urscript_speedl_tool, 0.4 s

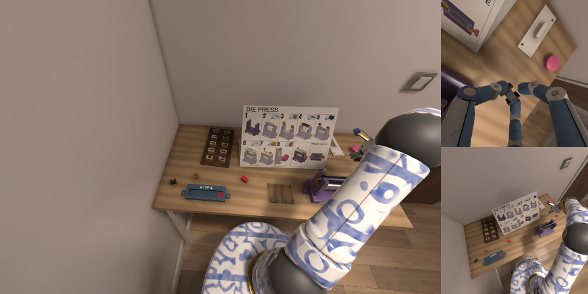R 601 606 462, 15 92 37, 98 -20 10, 21, tips 0 -20 146, 13 7 144, -18 12 146. Base. Camera 744, 0 76 65, 100 0 0

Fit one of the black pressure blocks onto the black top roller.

speedl(in_tool([-0.105, -0.102, -0.170, 0.18, 0.10, -0.44]), a=5)
rq_move(244)
set_thumb([0.000, 0.000, 0.000])
set_index([0.000, 0.000, 0.000])
set_middle([-0.001, -0.004, 0.001])
set_base([0.000, 0.000, 0.000])
